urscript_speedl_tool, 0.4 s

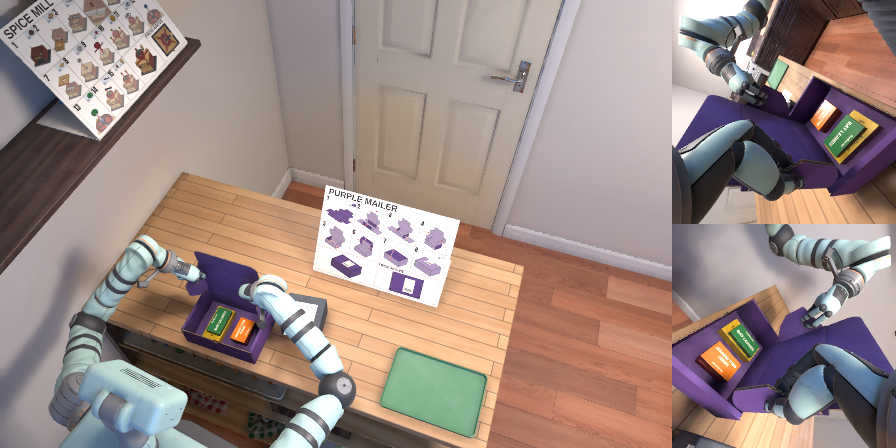R -268 1374 804, 13 96 25, -88 0 47, 0, tips 13 20 104, 16 29 100, 4 34 103. L -443 1372 869, 8 96 28, -97 0 25, 0, tips 13 -19 104, 16 -29 100, 4 -34 102. Base. Camera 2446, -2 79 62, 100 3 0

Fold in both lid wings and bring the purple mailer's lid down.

speedl(in_tool([0.071, 0.021, 0.016, -0.09, -0.41, 0.29]), a=5) # right
rq_move(255) # right
set_thumb([0.000, 0.000, 0.000]) # right
set_index([0.000, 0.000, 0.000]) # right
set_middle([0.000, 0.000, 0.000]) # right
speedl(in_tool([0.074, -0.023, 0.015, 0.07, -0.39, -0.33]), a=5) # left
rq_move(255) # left
set_thumb([0.001, -0.009, -0.003]) # left
set_index([0.000, 0.005, -0.002]) # left
set_middle([0.000, 0.000, 0.000]) # left
set_base([0.000, 0.000, 0.000])
